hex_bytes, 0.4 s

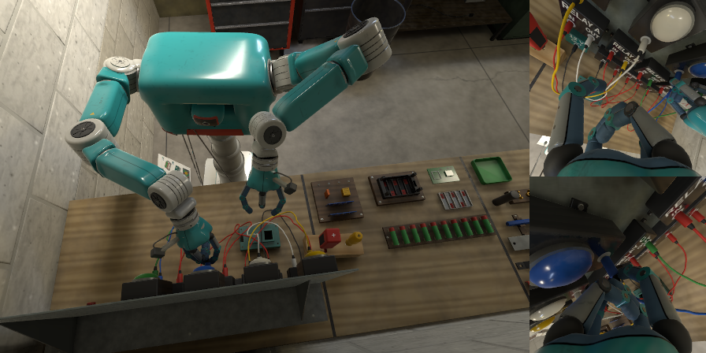R -132 704 92, 29 77 -57, 5 58 81, 0, tips 0 22 80, 7 0 120, 0 -8 97, -6 0 120. L 0 668 212, -5 80 -60, -7 -61 -79, 0, tips 0 -22 80, 30 0 124, 0 8 98, -30 0 123. Base. Camera 1860, 1 91 42, 100 -1 0

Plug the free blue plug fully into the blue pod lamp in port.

8097F58008048137DAFFF800800800800800800800800800800800800800800800800800800FFF800800800800800800800800800800800800800800800
